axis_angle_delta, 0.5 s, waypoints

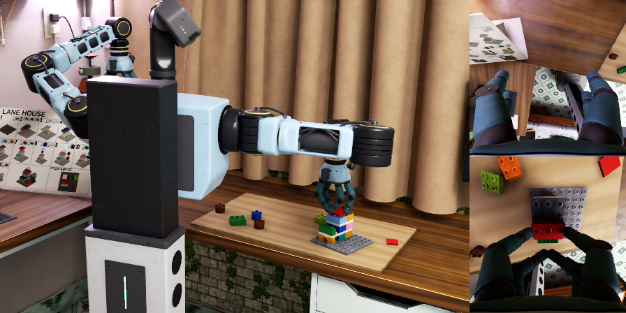R 328 -389 860, -1 -2 -100, -46 -89 2, 41, tips 19 -27 130, 19 30 131, -19 6 125, -19 -5 125. L 452 349 1106, 0 0 -100, 0 -100 0, 112, tips 19 66 131, 19 -66 131, -19 -66 131, -19 66 131. Base. Camera -1283 -651 1453, 91 32 -27, 33 -94 1

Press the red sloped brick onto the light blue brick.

right position: -0.1 0.0 -1.2; gripper: 2.6; thumb: 0.0 2.3 -0.7; index: 0.0 -3.6 -1.5; middle: 0.0 -0.9 -0.5; ring: 0.0 0.9 -0.5
left position: 0.0 0.0 0.0; rotation: -0.11 -0.99 -0.06 0.1
base: 0.0 0.0 0.0
